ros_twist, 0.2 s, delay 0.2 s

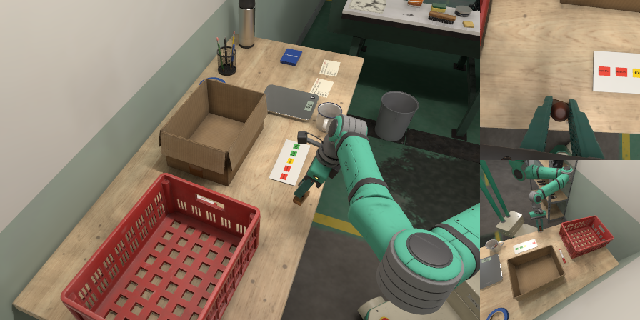R 414 -365 84, 20 -24 -95, -77 -64 0, 25. Camera 854 217 953, -27 -64 -72, -92 39 0

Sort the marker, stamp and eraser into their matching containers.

twist: {linear: {x: 0.054, y: -0.109, z: 0.196}, angular: {x: 0.01, y: 0.03, z: 0.04}}
gripper: {position: 0.000}
